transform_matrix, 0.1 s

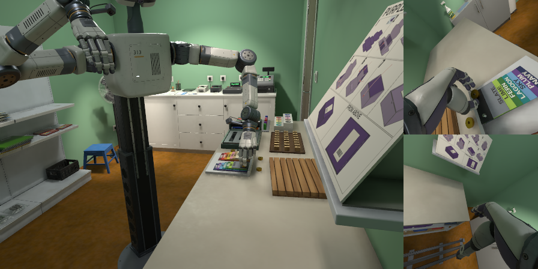R 456 -326 524, 0 0 -100, 100 0 0, 96, tips 15 -12 123, 21 106 124, 4 106 125, -13 107 122, -28 104 102. L 459 267 64, 0 0 -100, -56 83 0, 29, tips 15 -25 124, 24 -69 125, 7 -69 125, -10 -40 66, -21 -39 60. Base. Camera 1233 -605 559, -74 60 -29, 64 77 -5
right matrix: 0.000 1.000 0.000 0.456 1.000 0.000 0.000 -0.326 0.000 0.000 -1.000 0.524; gripper: 0.096; thumb: 0.015 -0.012 0.123; index: 0.021 0.106 0.124; middle: 0.004 0.106 0.125; ring: -0.013 0.107 0.122; little: -0.028 0.104 0.102
left matrix: -0.830 -0.557 0.000 0.459 -0.557 0.830 0.000 0.267 0.000 0.000 -1.000 0.064; gripper: 0.029; thumb: 0.015 -0.025 0.124; index: 0.024 -0.069 0.125; middle: 0.007 -0.069 0.125; ring: -0.010 -0.040 0.066; little: -0.021 -0.039 0.060
base: 0.000 0.000 0.000

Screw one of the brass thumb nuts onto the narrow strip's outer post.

right matrix: 0.000 1.000 0.001 0.456 1.000 0.000 0.001 -0.326 0.001 0.001 -1.000 0.524
left matrix: -0.784 -0.621 -0.009 0.457 -0.621 0.784 -0.008 0.264 0.012 -0.001 -1.000 0.063; thumb: 0.016 -0.025 0.124; index: 0.024 -0.068 0.125
